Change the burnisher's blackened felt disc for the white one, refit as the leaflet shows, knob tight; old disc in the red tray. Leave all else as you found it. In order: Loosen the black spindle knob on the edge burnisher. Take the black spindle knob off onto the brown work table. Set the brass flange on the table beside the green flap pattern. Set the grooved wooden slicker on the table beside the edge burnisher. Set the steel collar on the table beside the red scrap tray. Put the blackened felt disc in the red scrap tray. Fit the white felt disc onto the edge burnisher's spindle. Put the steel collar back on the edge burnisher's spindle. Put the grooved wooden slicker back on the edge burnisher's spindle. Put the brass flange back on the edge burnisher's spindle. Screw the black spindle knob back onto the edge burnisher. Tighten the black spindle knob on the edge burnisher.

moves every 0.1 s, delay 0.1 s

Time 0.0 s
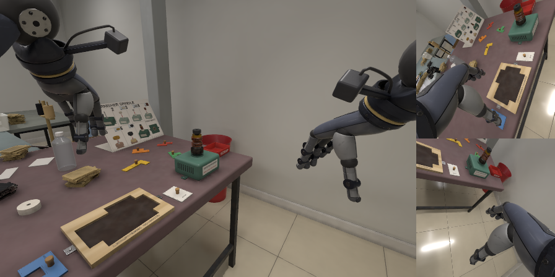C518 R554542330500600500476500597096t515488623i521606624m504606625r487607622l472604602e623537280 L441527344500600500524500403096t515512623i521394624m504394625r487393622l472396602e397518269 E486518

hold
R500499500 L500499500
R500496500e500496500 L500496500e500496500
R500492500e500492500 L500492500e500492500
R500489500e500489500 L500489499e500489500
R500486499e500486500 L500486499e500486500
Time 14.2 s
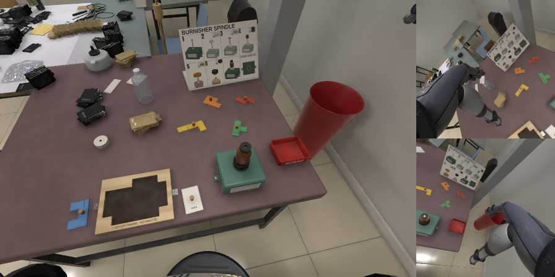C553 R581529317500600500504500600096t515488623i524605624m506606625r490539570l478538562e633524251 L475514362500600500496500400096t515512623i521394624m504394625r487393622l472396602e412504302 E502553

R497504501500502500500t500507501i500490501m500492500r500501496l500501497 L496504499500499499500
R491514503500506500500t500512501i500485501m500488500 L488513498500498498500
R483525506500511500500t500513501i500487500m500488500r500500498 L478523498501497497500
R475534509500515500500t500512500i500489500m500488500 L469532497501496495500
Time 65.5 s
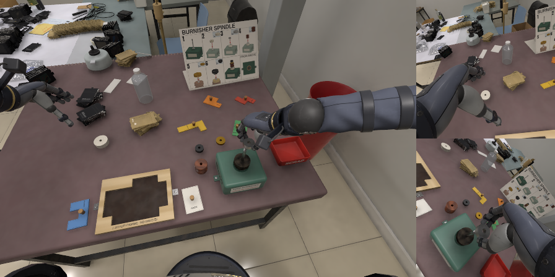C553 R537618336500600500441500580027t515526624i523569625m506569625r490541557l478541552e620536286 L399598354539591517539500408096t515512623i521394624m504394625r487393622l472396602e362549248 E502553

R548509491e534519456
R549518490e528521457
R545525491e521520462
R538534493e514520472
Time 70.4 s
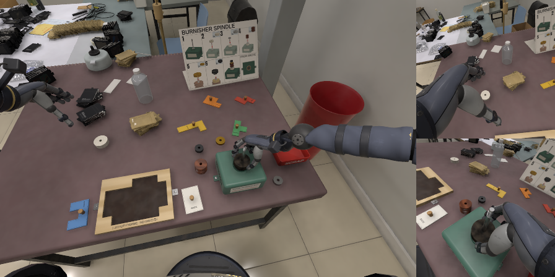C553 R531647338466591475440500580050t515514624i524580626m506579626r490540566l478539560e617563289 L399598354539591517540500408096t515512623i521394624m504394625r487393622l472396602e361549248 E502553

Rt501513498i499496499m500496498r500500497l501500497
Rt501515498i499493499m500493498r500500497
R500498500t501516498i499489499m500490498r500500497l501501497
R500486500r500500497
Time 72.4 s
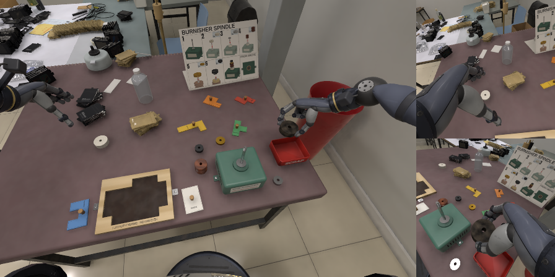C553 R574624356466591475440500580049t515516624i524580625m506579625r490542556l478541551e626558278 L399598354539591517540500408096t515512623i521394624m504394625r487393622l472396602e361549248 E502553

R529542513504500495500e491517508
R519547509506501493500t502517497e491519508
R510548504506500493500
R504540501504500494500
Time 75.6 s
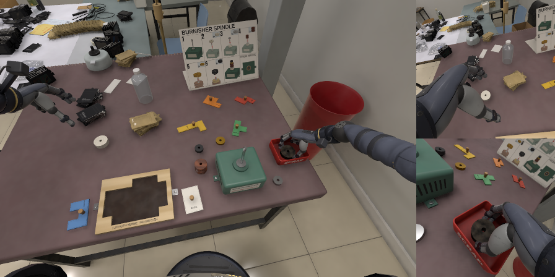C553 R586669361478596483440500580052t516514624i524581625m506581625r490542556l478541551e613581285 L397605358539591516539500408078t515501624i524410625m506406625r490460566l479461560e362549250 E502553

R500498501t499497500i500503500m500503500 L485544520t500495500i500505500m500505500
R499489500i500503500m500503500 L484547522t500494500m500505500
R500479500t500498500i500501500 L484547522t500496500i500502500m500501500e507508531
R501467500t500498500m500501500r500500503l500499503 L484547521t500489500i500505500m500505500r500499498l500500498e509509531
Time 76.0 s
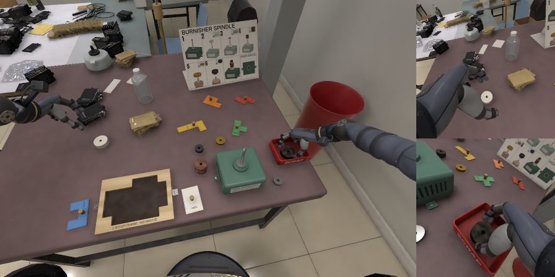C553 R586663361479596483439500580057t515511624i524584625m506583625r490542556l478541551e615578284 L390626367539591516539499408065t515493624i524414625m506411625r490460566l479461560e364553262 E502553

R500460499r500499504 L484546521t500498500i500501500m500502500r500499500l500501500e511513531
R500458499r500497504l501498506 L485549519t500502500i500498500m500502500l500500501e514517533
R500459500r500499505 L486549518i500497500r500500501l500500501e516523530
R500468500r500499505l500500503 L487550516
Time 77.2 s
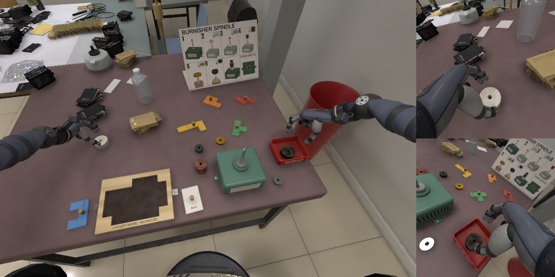C553 R586641361478596483439500580058t515510624i524583625m506584625r490540566l479539559e624564280 L382663378539591517539500408064t515493624i524414625m506414625r490460566l478461560e378577281 E502553

L500509499
L500517498500499500500
L500518498
L500514500t500496500i500504500m500504500
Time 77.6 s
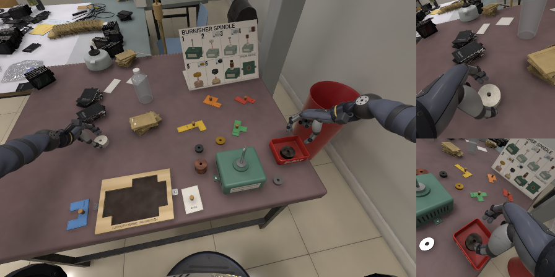C553 R586641361478596483439500580058t515510624i524583625m506584625r490540566l479539559e624564280 L382669378539591517540500408064t515493624i524414625m506414625r490460566l478461560e380581281 E502553

L500509500t500488500i500512500m500512500
L500504500t500488500i500512500m500512500
Lt500499500i500500499m500500499
L500501499t500493499i499501500m500500499r500500498l501500499
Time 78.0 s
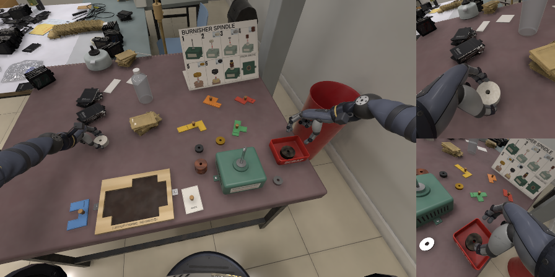C553 R586641361478596483439500580058t515510624i524583625m506584625r490540566l479539559e624564280 L382671378539591517540500408052t515488625i524421625m506421626r490460566l478461560e382584281 E502553

Lt500485498i499504499m500504498r500500497l501500497
Lt500483498i499508500m500507499r500500497
L500499500t501483498i499511499m500510499r500500497l501500497
L500489501r500500497
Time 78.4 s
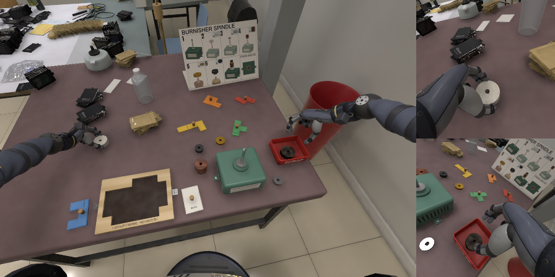C553 R586641361478596483439500580058t515510624i524583625m506584625r490540566l479539559e624564280 L382670378539591517540500408049t515485624i524421626m506421625r490460562l479461556e382584281 E502553

L500478501m500510498r500500497l500500498
L502475499500501500500t501482497r500500497l500500498
L506476498500503500500
L513469498500505500500r500499497l500499498e488472497
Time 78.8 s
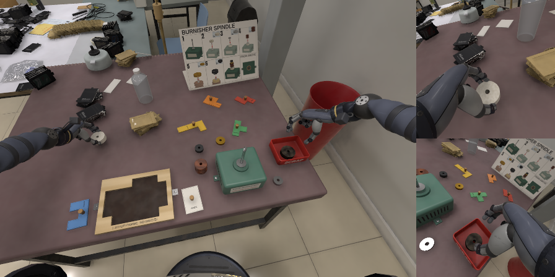C553 R586641361478596483439500580058t515510624i524583625m506584625r490540566l479539559e624564280 L384659377539591516538500407049t515485624i524421625m506421625r490460559l479461554e377575280 E502553

L519460496500507500500e486465495
L525456494500508500500
L531456493500509500500r499499499l500499499
L537460492499511499500
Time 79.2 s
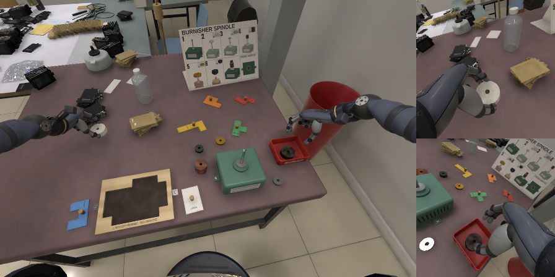C553 R586641361478596483439500580058t515510624i524583625m506584625r490540566l479539559e624564280 L394643375540591512528501404049t515485624i524421625m506421625r490459557l478460552e371561277 E502553

L542465492499513499500
L546472492500514500500r500499499l500499499
L550478491500515500500
L552483490500515499500e502493506
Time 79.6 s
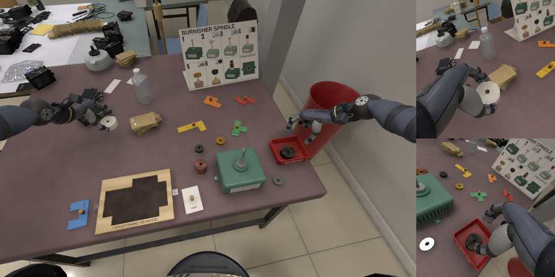C553 R586641361478596483439500580058t515510624i524583625m506584625r490540566l479539559e624564280 L413631371542591503508500400049t515485624i524421625m506421625r490458556l478458551e370557275 E502553

L553488489500514499500
L554490489500513500500
L554491490499514500500
L553491490499514500500
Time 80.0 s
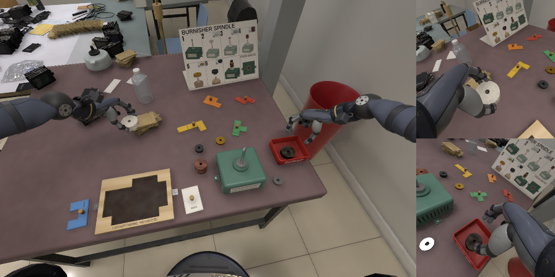C553 R586641361478596483439500580058t515510624i524583625m506584625r490540566l479539559e624564280 L437626366541591494487500401049t515485624i524421625m506421625r490458556l478458551e372555281 E502553

L553491489500514499500
L554491489500513499500e514497522
L554491489500513500500
L553491490500514500500
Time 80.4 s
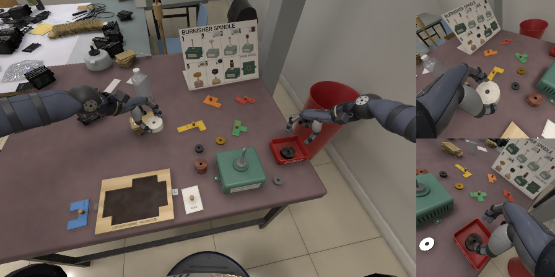C553 R586641361478596483439500580058t515510624i524583625m506584625r490540566l479539559e624564280 L463621360539591485464500407049t515485624i524421625m506421625r490458556l478458551e378555290 E502553

L553491490500514499500
L554491489500513500500
L554492489500513500500e527498527
L554493489500514500500e530498527
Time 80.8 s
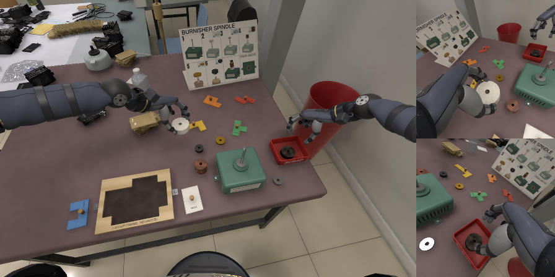C553 R586641361479596483439500580058t515510624i524583625m506584625r490540566l479539559e624564280 L487618354535591477446500416049t515485624i524421625m506421625r490458556l478458551e389555301 E502553

L553495490500513500500e533502526
L551499490500511499500e533505523
L547502490500510499500e534505521
L545504491500509500500e533505518
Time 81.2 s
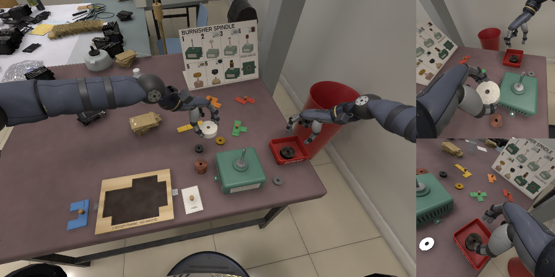C553 R586641361478596483439500580058t515510624i524583625m506584625r490540566l479539559e624564280 L506618350532590471433500425049t515485624i524421625m506421625r490458556l478458551e404557311 E502553

L542505491500507500500e534507516
L535505492501506500500e528504512
L526505494501504499500
L514503497500502499500
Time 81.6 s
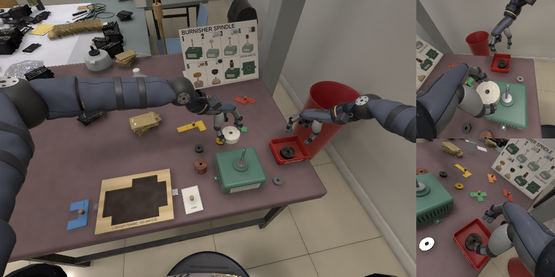C553 R585641361478596483439500580058t515510624i524583625m506584625r490540566l479539559e623564280 L522620346529591469426500432049t515485624i524421625m506421625r490458556l478458551e416559317 E502553

hold
hold
hold
hold
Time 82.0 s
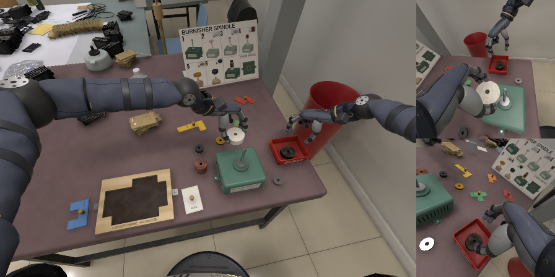C553 R586641361478596483439500580058t515510624i524583625m506584625r490540566l479539559e624564280 L523620346529590469426500433049t515485624i524421625m506421625r490458556l478458551e417559317 E502553

hold
L508500492
L515501484
L518501481
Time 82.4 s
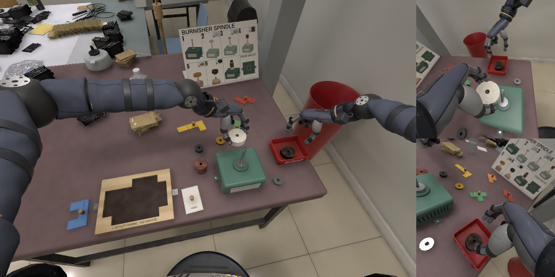C553 R586641361478596483439500580058t515510624i524583625m506584625r490540566l479539559e624564280 L527620342529590468426500433049t515485624i524421625m506421625r490458556l478458551e419559318 E502553

L516501483
L509501490
L503500497
hold
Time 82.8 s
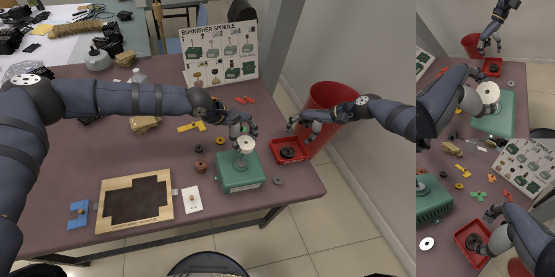C553 R586641361478596483439500580058t515510624i524583625m506584625r490540566l479539559e624564280 L530621338529590469426500433049t515485624i524421625m506421625r490458556l478458551e422559318 E502553

hold
hold
L500501499
L501503499
L501505499
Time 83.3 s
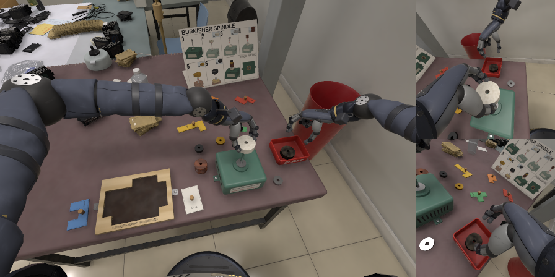C553 R586641361478596483439500580058t515510624i524583625m506584625r490540566l479539559e624564280 L530621338529590469426500433049t515485624i524421625m506421625r490458556l478458551e422559319 E502553

L500505500
L500505500
L500504500
L500503500
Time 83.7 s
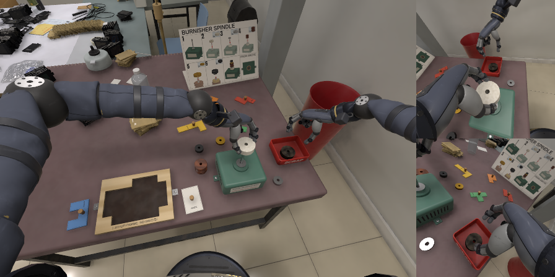C553 R586641361478596483439500580058t515510624i524583625m506584625r490540566l479539559e624564280 L530623338529590469426500433049t515485624i524421625m506421625r490458556l478458551e422561318 E502553

hold
hold
L500502499
L500511499
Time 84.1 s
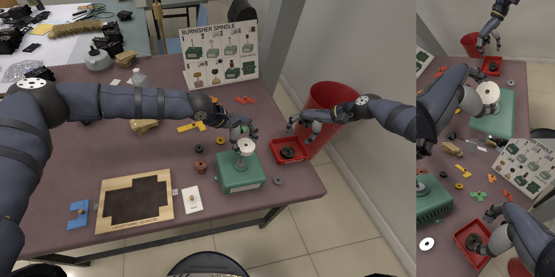C553 R586641361478596483439500580058t515510624i524583625m506584625r490540566l479539559e624564280 L530624338529590469426500432049t515485624i524421625m506421625r490458556l478458551e422561318 E502553

L499522500e503509499
L500530500
L500534500
L499535500
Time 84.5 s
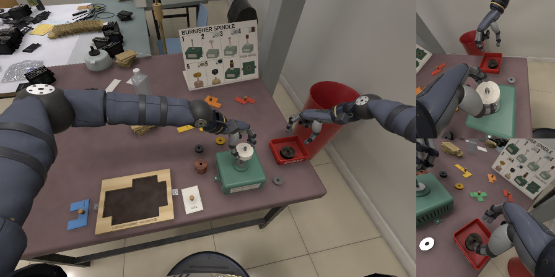C553 R586641361478596483439500580058t515510624i524583625m506584625r490540566l479539559e624564280 L530637338529590468426500433049t515485624i524421625m506421625r490458556l478458551e425568318 E502553

L500530500
L500522500
L500515500
L499507500
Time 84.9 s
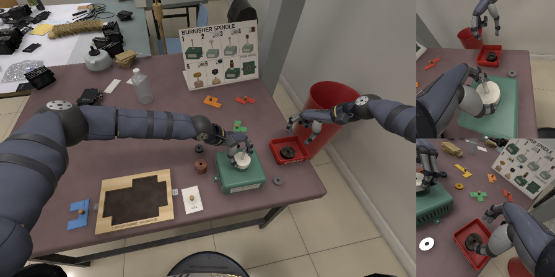C553 R586641361478596483439500580058t515510624i524583625m506584625r490540566l479539559e624564280 L530647338529590468426500433049t515485624i524421625m506421625r490458556l478458551e427574316 E502553

Le501498501
hold
hold
R494503489502500498500t500504500i500496500m500496500 L500501500500499501500t501486498i499507499m500506499
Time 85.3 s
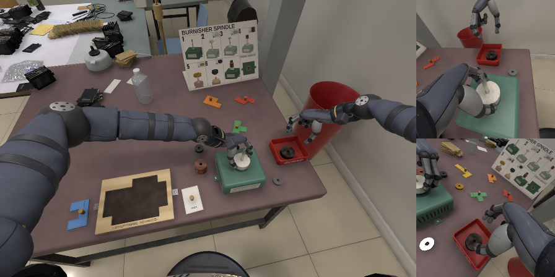C553 R586641361478596483439500580058t515510624i524583625m506584625r490540566l479539559e624564280 L530647338529590469426500433049t516486624i524421625m506422625r490458556l478458551e427573317 E502553

R487506477504500496500t500505500i500495500m500495500 Lt500495500i500502500m500502500
R482509465505500493500t500505500i500495500m500495500e515486479 Lt500501500i500499500m500499500
R479512460506501491500t500502500i500499500m500499500e513483482 L499500499500499500500t500502500i500498500m500498500
R481512466506501492500t500507500i499496500m500497500r500500498l500500499e509485487 L499495499t500503500i500497500m500497500
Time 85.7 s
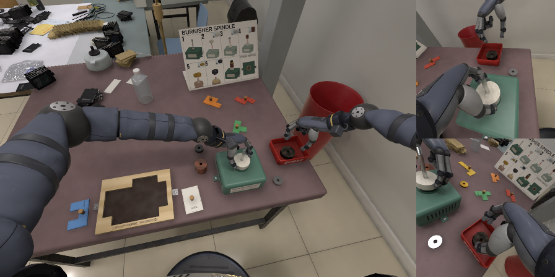C553 R580645350487598489440501580048t515515624i524578625m506578625r490540566l479539559e629559272 L530647338529591469427500432052t516488625i524420625m506420625r490458556l478458551e427574317 E502553

R486511475505500494500t500501500i500499500m500499500r500500499l500500501e503488497 L500489500t500504500i500496500m500496500
R489511479504500495500t500508499i500495499m500495499r500500499l500500499e502491498 L500485501t500505500i500494500m500494500r500500503l501502502
R488511479504500495500t500498500i500501500m500500501r500500501l500500501e502503495 L500484500t499503500i500496500m500496500r500501504l500501503
R487518477504500496500i500501500m500501500e503518489 L500473500r500500505l501502506
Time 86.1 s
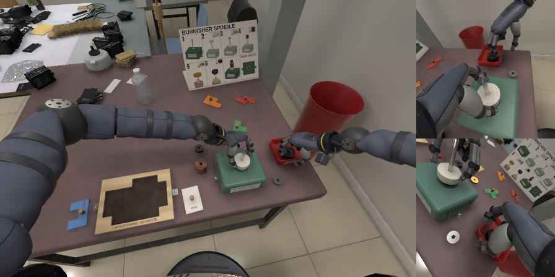C553 R574650338496600497440500580039t515521624i524575625m506575625r490540565l479539559e631556269 L530642338529591469427500431063t516492625i524414626m506415625r490458558l478459552e425570317 E502553

R487529474503500497500 L500457499r500500504l500500504
R490531480 L499449500r500500503l500500502
R495526490 L497451500r500500502l500500502e489469502
R498517497 L486461498500499501500r500500502
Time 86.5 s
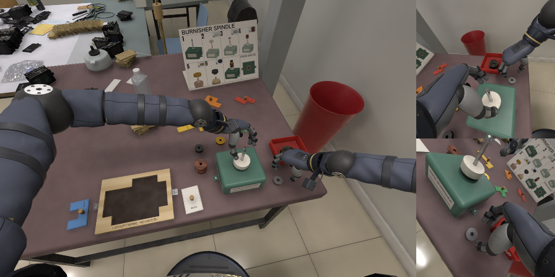C553 R569662330499600500440500580045t515517624i524577625m506577625r490540566l479539560e630566267 L530621338529591470427500431064t515493625i524414626m506414625r490458563l478460557e421559319 E502553

L471474497501496503500
L459483495503495504500r500501501l501500501
R499499499500500499500 L451487493503494505500r500501501
L448489493503494505500e459485479
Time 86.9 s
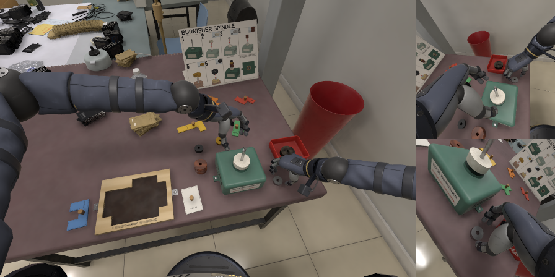C553 R569664329500600500440500580045t515517624i524577625m506577625r490540566l479539560e630567267 L516613337527593474432499427064t515493625i524414626m506414625r490459565l479460559e406552313 E502553

R500500500 L448490494503494506500r500501501l500501501e459485476
L448490493503494506500e460485472
L448490493503494506500
L448490494503494506500
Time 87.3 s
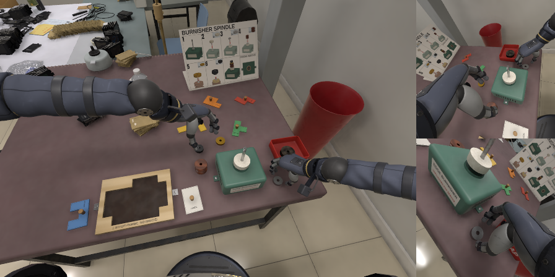C553 R569665329500600500440500580045t515517624i524577625m506577625r490540566l479539560e630568267 L490608334521596483441498420064t515493625i524414626m506414625r490460566l479461560e389546301 E502553

L447490494502493506500
L448490493502493506500
L448490493503494505500
L448490494503494506500
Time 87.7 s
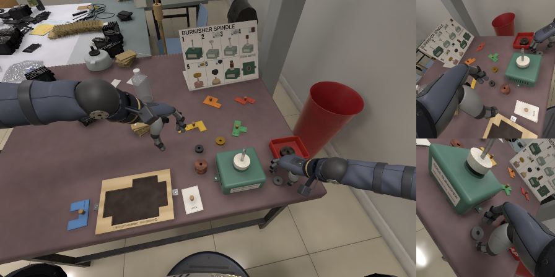C553 R569665329500600500440500580045t515517624i524577625m506577625r490540566l479539560e630568267 L467604332515598489450498414064t515493625i524414626m506414625r490460566l478461560e374544284 E502553

L448489494503494506500
L448490494503494506500
L448490494503494506500
L449490495503494505500
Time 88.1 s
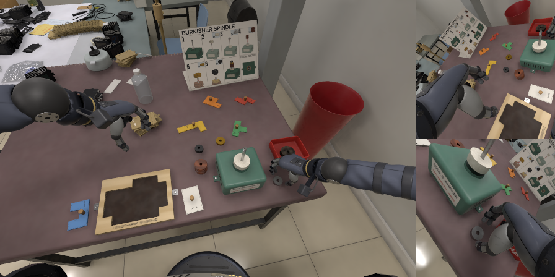C553 R569665329500600500440500580045t515517624i524577625m506577625r490540566l479539560e630568267 L446600330508600495457499410064t515493625i524414626m506414625r490460566l478461560e364546263 E502553

L451490494503494505500
L459492495502494505500
L470494497501496504500
L483497499501498502500
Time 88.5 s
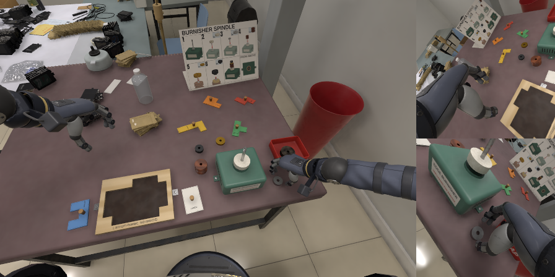C553 R569665329500600500440500580045t515517624i524577625m506577625r490540566l479539560e630568267 L427596328501600499466500406064t515493625i524414626m506414625r490460566l478461560e361548247 E502553

hold
L500500500
hold
hold
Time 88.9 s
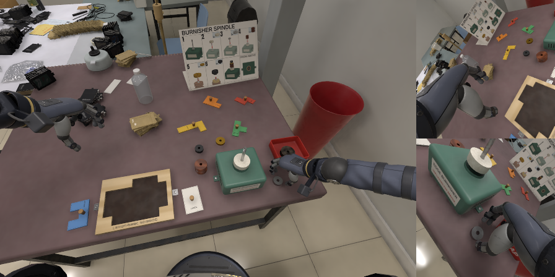C553 R569665329500600500440500580045t515517624i524577625m506577625r490540566l479539560e630568267 L423595328500600500466500406064t515493625i524414626m506414625r490460566l478461560e361549245 E502553

R500506500
R500515500
R500518500
R501514500t500502500i500499500m500499500
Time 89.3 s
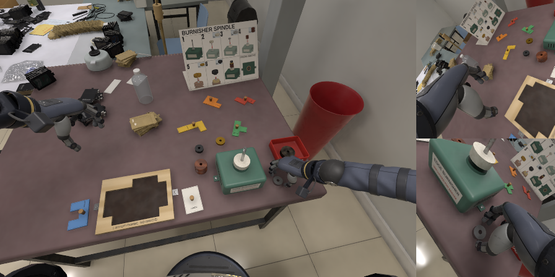C553 R569670329500600500440500580045t515517624i524577625m506577625r490540566l479539560e628571268 L424595328500600500466500406064t515493625i524414626m506414625r490460566l478461560e361549245 E502553

R500509501t500510500i500491500m500491500
R500505500t500512500i500489500m500489500
Rt500502500i499500500m500500501
Rt500504499i499500500m500500499r500500499l500500499
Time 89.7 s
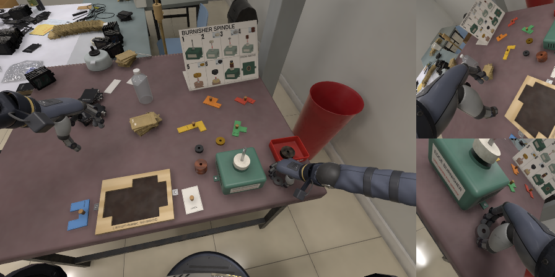C553 R569672329500600500440500580031t515524625i524570625m506570625r490540566l479539560e628572268 L424595328500600500466500406064t515493625i524414626m506414625r490460566l478461560e361549245 E502553

Rt501511497i499496499m500497498r500500497l501500497
Rt502518495i500490498m500491497
Rt501516496r500500497l501501497
R500491500r500500497
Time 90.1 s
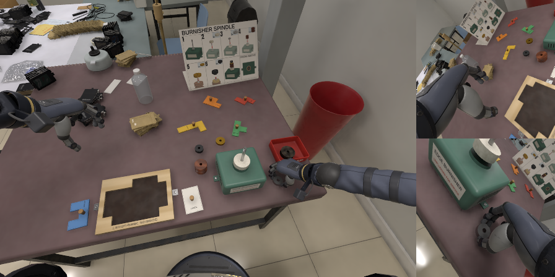C553 R569672329500600500440500580027t515527624i524569625m507570624r490540563l479540557e628573268 L424595328500600500466500406064t515493625i524414626m506414625r490460566l478461560e361549245 E502553

R500480500r500500497l500500498
R500467500m499492498r500500497l500500498
R500456500l500500498
R500450500r500501497l500501498
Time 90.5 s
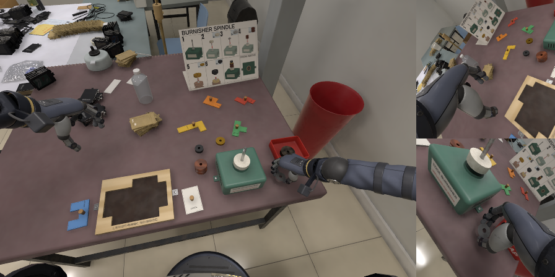C553 R569656329500600500440500580027t515527624i524569625m506570625r490540559l479540554e631564265 L424595328500600500466500406064t515493625i524414626m506414625r490460566l478461560e361549245 E502553

R499450499
R496450500l500501498
R493451501r500501499
R486453503
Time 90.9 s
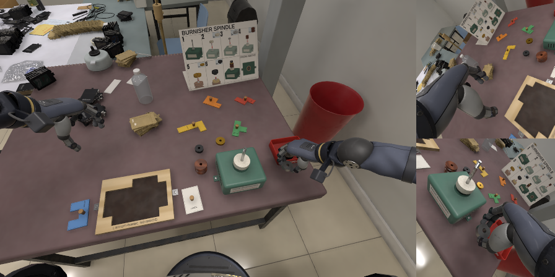C553 R567637330500600500440500580027t515527624i524569625m506570625r490541557l478541552e634555260 L424595328500600500466500406064t515493625i524414626m506414625r490460566l478461560e361549245 E502553

R477457505e498488509
R468464507i498493498r499501499l500501499e494490520
R461472508e488494530
R455481509e482499538
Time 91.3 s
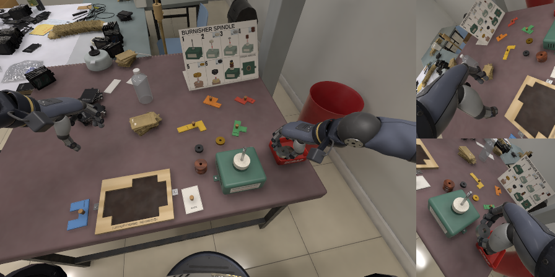C553 R552620333500600500440500580027t515527624i523569625m506570625r490542556l478542551e632551267 L424595328500600500466500406064t515493625i524414626m506414625r490460566l478461560e361549245 E502553

R452489510e477500543
R455496509e476501540
R461499508
R472506505
